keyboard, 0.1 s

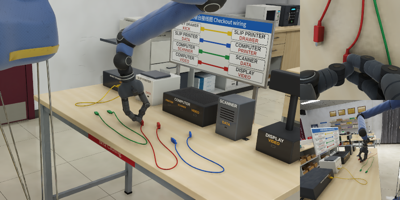R -27 589 1574, 28 96 8, -92 29 -25, 0, tips 0 -5 173, 15 4 176, -15 4 176. Base. Camera 1426, 1 31 95, 100 -4 0

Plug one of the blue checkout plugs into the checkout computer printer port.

> a1 f2 w1 thumb 0 -6 3 index 0 5 3 middle 0 5 3
